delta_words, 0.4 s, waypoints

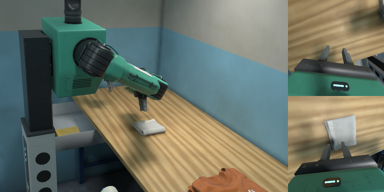R 47 795 1776, 16 94 -29, 44 -33 -84, 36. L -165 753 1977, 20 98 0, -4 1 -100, 43. Base. Camera 1696, 2 37 93, 100 -6 0

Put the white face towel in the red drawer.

R right 2 up 3 near 7 tipaway 1 ccw 1 tipleft 1 L right 2 near 1 tipaway 0 B500500500
